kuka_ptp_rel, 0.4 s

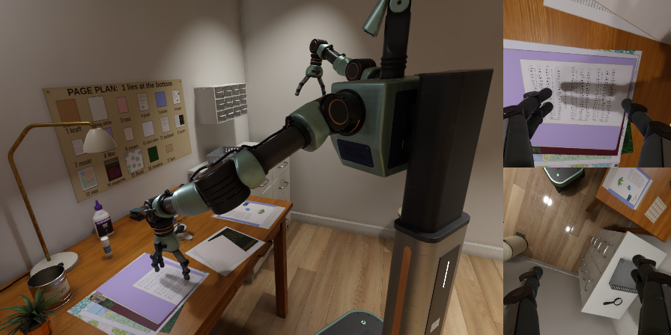R joints 103 6 16 7 -113 -65, 691 -272 518, 10 13 -99, 46 88 16, 126, tips 0 -75 146, 12 74 147, -12 74 147. L joints -19 71 76 76 -66 18, 335 642 46, 0 0 -100, -84 -54 0, 101, tips 0 60 146, 12 -59 146, -12 -59 147. Torso joints 715. Base. Camera -435 744 640, 83 -46 -33, -50 -86 -6

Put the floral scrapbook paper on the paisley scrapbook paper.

R: PTP_REL {A1 -0.36, A2 0.03, A3 0.74, A4 0.07, A5 -0.38, A6 0.04}
L: PTP_REL {A1 4.04, A2 -5.21, A3 -4.94, A4 -4.52, A5 -0.83, A6 -4.08}
L: GRIP(100.9)
